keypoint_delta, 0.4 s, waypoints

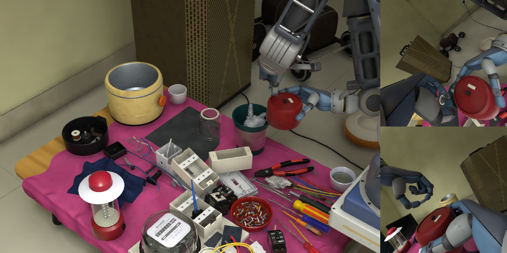R 224 828 1083, -86 14 -49, -50 -6 86, 81, tips 12 -10 103, 17 86 105, 3 85 106, -11 84 102. L 184 777 1086, 0 100 0, 5 0 -100, 8, tips 15 -23 91, 15 -50 92, 5 -38 53, -8 -36 47. Camera 1300, -2 63 77, 100 2 0

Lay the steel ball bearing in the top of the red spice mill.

R500499500494501511506502490t499527502i499476503m501488500r500492501 L514531491502499509503499492t498498498i501506497m500500500r500499500
